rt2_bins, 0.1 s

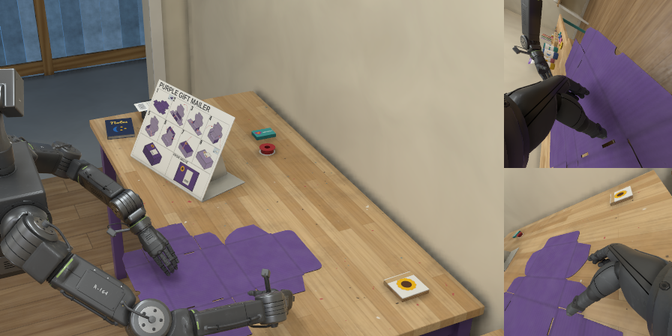R 636 -230 856, -15 88 -45, 95 0 -32, 81, tips 13 -11 103, 18 87 105, 4 90 105, -10 91 102, -24 88 86. L 437 62 810, 38 6 -92, -14 99 0, 70, tips 13 1 106, 17 -82 106, 3 -82 105, -10 -84 102, -23 -81 89. Base. Camera -15 -1616 2118, 35 79 -50, 92 -40 0

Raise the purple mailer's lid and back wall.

0 130 130 127 136 131 125 0 128 128 128 128 128 128 128 128 128 128 128 128 128 128 128 126 128 123 129 123 127 91 128 125 128 128 130 128 128 129 128 128 128 128 128 128 128 128 128 128
